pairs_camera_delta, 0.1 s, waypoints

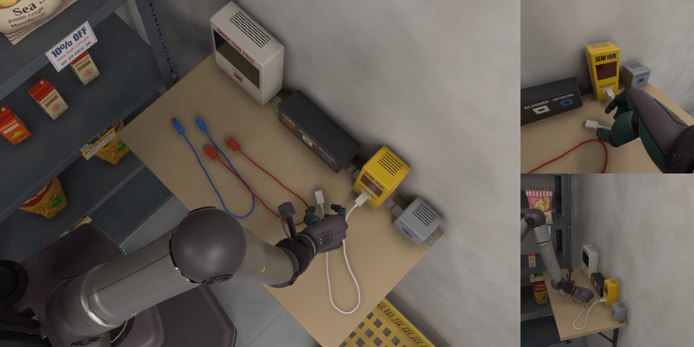R 141 80 1260, -2 -35 94, 99 -11 -2, 19, tips 16 23 125, 15 71 125, 7 44 75, -10 40 66, -21 39 60. Camera 1275, 0 -32 -95

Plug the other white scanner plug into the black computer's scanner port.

position x=-1 y=-6 z=+14 rotation rx=+0.3 ry=+0.2 rz=+0.5 grip=-8 thumb thumb_x=+0 thumb_y=+9 thumb_z=-2 index index_x=+2 index_y=-9 index_z=-2 middle middle_x=+0 middle_y=+0 middle_z=-2 ring ring_x=+0 ring_y=+0 ring_z=-1 little little_x=+0 little_y=+0 little_z=+0
